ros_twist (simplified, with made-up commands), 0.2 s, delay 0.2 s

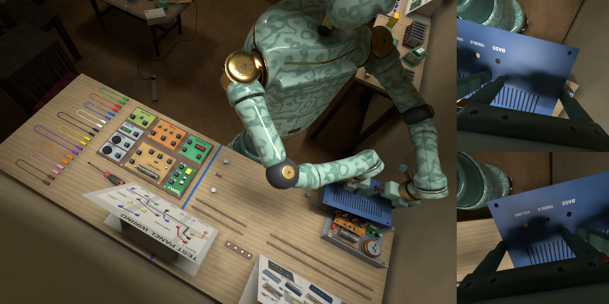R 411 90 178, 8 9 -99, 64 76 12, 110. L 508 205 183, -7 -8 -99, 63 77 -10, 110. Base. Camera 504 -503 1034, -38 24 -89, 35 93 10

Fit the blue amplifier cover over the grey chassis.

right_twist: {linear: {x: 0.000, y: 0.000, z: 0.000}, angular: {x: 0.00, y: 0.00, z: 0.00}}
right_gripper: {position: 0.110}
left_twist: {linear: {x: 0.000, y: 0.000, z: 0.000}, angular: {x: 0.00, y: 0.00, z: 0.00}}
left_gripper: {position: 0.110}
cmd_vel: {linear: {x: 0.039, y: 0.027}, angular: {z: -0.06}}
